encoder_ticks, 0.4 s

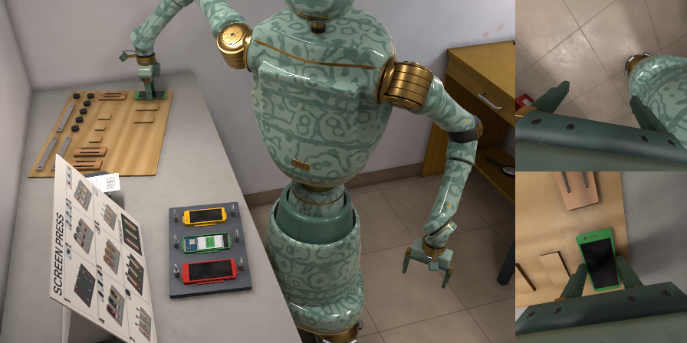R joints 68 132 -118 88 138 -49 6, -18 -688 825, 0 0 -100, -86 -51 0, 54. L joints -41 27 5 97 43 -55 13, 83 406 528, 1 0 -100, 0 -100 0, 110. Torso joints 266. Base. Camera 1240 459 1744, -69 -38 -61, -48 87 0
2826,3554,702,3051,3616,1486,2121,54,1581,2355,2109,3157,2539,1425,2192,110,266,0,0,2048

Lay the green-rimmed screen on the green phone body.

2817,3562,715,3057,3621,1477,2123,51,1582,2355,2109,3156,2539,1425,2191,110,266,0,0,2048
